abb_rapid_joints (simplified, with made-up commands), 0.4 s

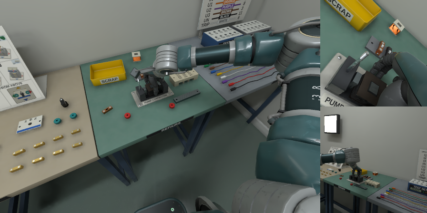R joints 107 50 -117 111 -120 54 -113, 571 -138 45, 0 0 -100, 99 12 0, 60, tips 15 10 124, 24 84 125, 6 84 125, -10 40 66, -21 39 60. Torso joints 648. Base. Camera 125 -28 482, 59 -20 -78, -32 -95 0
MoveAbsJ [107.4,49.6,-116.8,111.0,-119.6,54.0,-112.9], v10, fine, tool0;
g_MoveTo 59.5;
Set_thumb [14.7,9.7,124.1];
Set_index [23.6,84.5,125.0];
Set_middle [6.4,84.0,125.4];
Set_ring [-9.9,39.9,66.1];
Set_little [-21.0,38.7,59.7];
Set_torso [647.6];
Set_base [0.0,0.0,0.0];

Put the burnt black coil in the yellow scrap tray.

MoveAbsJ [107.3,49.5,-116.8,110.7,-119.6,53.9,-113.0], v10, fine, tool0;
g_MoveTo 47.3;
Set_thumb [14.7,15.7,124.1];
Set_index [23.6,78.5,125.0];
Set_middle [6.4,77.9,125.4];
Set_ring [-10.0,40.0,66.1];
Set_little [-20.7,38.6,59.7];
Set_base [0.0,0.1,0.0];
